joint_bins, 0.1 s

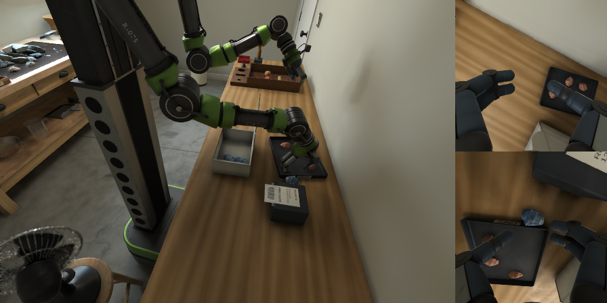R joints -19 20 63 9 -43 165, 612 -21 893, 0 0 -100, -87 -49 0, 56, tips 0 -37 134, 12 36 136, -12 36 136. L joints 20 2 115 36 -83 94, 565 344 1093, 44 24 -86, 48 -88 0, 47, tips 0 33 130, 12 -32 131, -12 -31 131. Torso joints 796. Base. Camera 480 -650 1476, -16 74 -66, 97 26 5

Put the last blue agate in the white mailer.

128 128 128 128 128 128 109 128 130 131 128 125 130 128 125 130 128 128 128 128 128 128 96 128 128 128 128 128 128 128 128 128 128 128 128 128
